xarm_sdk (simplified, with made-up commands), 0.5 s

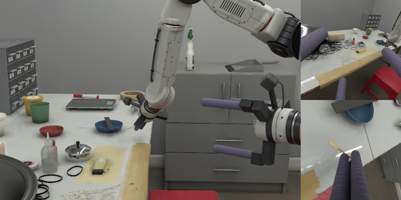R 429 -644 49, 2 -73 -69, 15 -68 72, 8. L 574 107 298, 42 -90 -7, -84 -42 34, 116. Camera 1077 820 544, -42 -88 -24, -90 43 0
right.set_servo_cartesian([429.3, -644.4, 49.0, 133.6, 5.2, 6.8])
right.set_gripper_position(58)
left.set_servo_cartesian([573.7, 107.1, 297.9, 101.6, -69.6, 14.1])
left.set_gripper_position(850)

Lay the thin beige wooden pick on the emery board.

right.set_servo_cartesian([454.9, -677.6, 60.9, 137.9, 12.6, 27.2])
right.set_gripper_position(4)
left.set_servo_cartesian([573.7, 107.0, 298.0, 101.6, -69.6, 14.0])
